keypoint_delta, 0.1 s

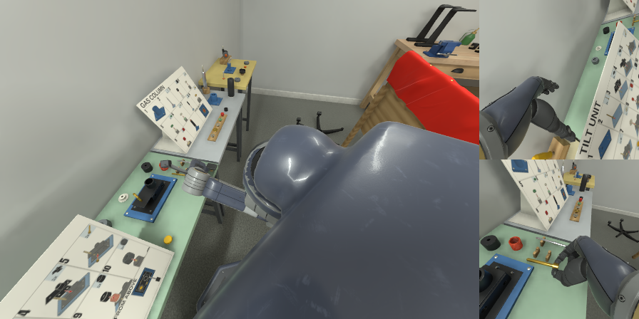R -218 570 388, -50 86 12, 22 0 98, 3, tips 15 34 124, 17 58 125, 7 45 63, -10 42 56, -22 41 51. L -484 300 -176, 0 100 0, 61 0 -80, 96, tips 15 12 123, 21 -106 124, 4 -106 125, -13 -107 122, -28 -104 102. Base. Head -57 50. Camera 624, 0 77 64, 100 0 0

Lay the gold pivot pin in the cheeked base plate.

R498507455500499504498499495t503527488i504474487m500500500r500500500l500500500 L500500500 B500500500 E500500
